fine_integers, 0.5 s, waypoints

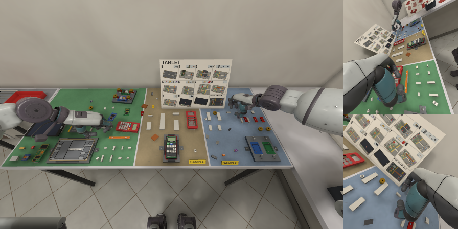R 609 -374 54, -1 1 -100, 97 25 -1, 18, tips 24 31 133, 25 84 135, 9 54 93. L 428 343 115, 0 0 -100, -45 90 0, 12, tips 24 -35 133, 26 -81 135, 9 -54 92. Base. Head 0 53. Camera 122 0 666, 60 0 -80, 0 -100 0
60937,-37435,5405,-19185,-24663,-78,1764,2424,3133,13340,2539,8447,13515,884,5425,9268,42797,34286,11461,-7175,30549,-57,1182,2375,-3516,13307,2594,-8056,13537,894,-5419,9231,0,0,0,8,9213

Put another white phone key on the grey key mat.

65574,-44143,5430,-27686,-14746,-62,1771,2434,3112,13326,2538,8444,13497,886,5427,9280,42826,34307,11434,-7173,30554,-55,1206,2384,-3534,13305,2522,-8054,13524,896,-5431,9204,2,-2,0,7,9207
